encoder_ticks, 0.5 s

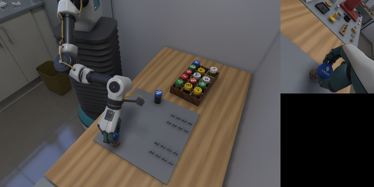R joints 13 53 77 15 -93 90, 366 -681 79, 1 0 -100, -20 -98 0, 35, tips 15 20 124, 24 71 125, 6 71 126, -10 40 65, -21 39 59. Torso joints 343. Base. Camera 557 -1048 757, -14 68 -72, 98 20 0
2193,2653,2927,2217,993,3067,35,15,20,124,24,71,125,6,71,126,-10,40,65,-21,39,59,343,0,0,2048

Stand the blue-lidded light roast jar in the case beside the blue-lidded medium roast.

2156,2739,3047,2311,954,3053,20,16,30,123,23,66,124,6,65,124,-10,40,59,-21,39,54,343,0,0,2048
